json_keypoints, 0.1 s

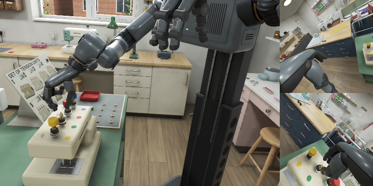R 658 -124 267, 1 0 -100, 93 -37 1, 20, tips 17 28 123, 25 65 124, 6 65 124, -13 40 67. L 549 258 542, 0 0 -100, -100 0 0, 96, tips 17 13 122, 29 -106 123, 6 -107 125, -18 -107 121. Camera 858 515 597, -59 -70 -40, -78 62 6
{"right": {"points": [657.3, -124.5, 386.5, 639.7, -116.7, 266.4, 676.9, -131.7, 266.6], "thumb": [16.7, 28.4, 123.4], "index": [25.1, 64.9, 124.4], "middle": [5.6, 65.0, 124.2], "ring": [-13.1, 40.2, 66.9]}, "left": {"points": [548.8, 257.9, 661.6, 490.8, 258.0, 541.6, 606.8, 257.9, 541.6], "thumb": [16.9, 12.6, 122.0], "index": [29.1, -106.0, 123.5], "middle": [5.6, -106.9, 124.6], "ring": [-18.0, -107.0, 121.0]}}

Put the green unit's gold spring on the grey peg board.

{"right": {"points": [658.6, -124.1, 374.0, 640.8, -116.3, 253.9, 678.2, -131.3, 254.1], "thumb": [17.0, 28.8, 123.2], "index": [25.0, 64.9, 124.4], "middle": [5.6, 64.7, 124.4], "ring": [-13.2, 40.2, 67.0]}, "left": {"points": [549.0, 258.2, 661.4, 490.9, 258.2, 541.5, 606.9, 258.1, 541.4]}}
